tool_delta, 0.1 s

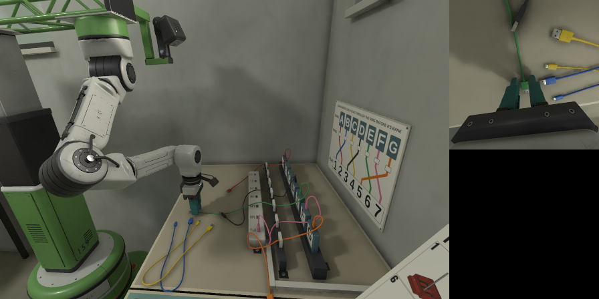R -141 494 662, 0 100 0, -17 0 -99, 23. Base. Camera 514, -2 36 93, 100 6 0

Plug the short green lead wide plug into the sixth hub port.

R500500507500500500500
